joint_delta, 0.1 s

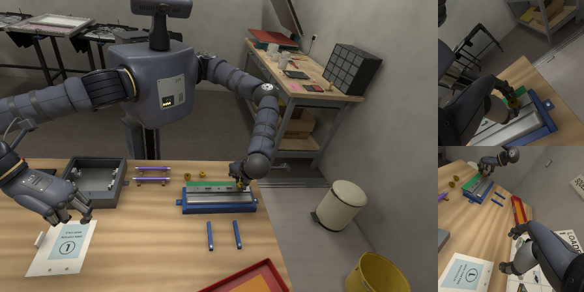R joints 121 116 -99 118 107 -82 -32, 327 -463 200, 0 0 -100, 80 60 0, 62, tips 15 8 125, 24 86 125, 6 86 125, -10 40 66, -22 39 60. L joints 90 0 -106 64 112 -110 -157, 486 25 67, 0 0 -100, 76 -65 0, 22, tips 16 -28 124, 24 -65 125, 6 -64 125, -10 -43 56, -22 -42 51. Torso joints 700. Base. Camera 733 -495 670, -46 64 -61, 74 66 13

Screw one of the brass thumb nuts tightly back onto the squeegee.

R500500500500500500500501t500500500i500500500m500500500r500500500l500500500 L500503505497507499515503t500502500i500498500m500498500r500500500l500500500 B500500500
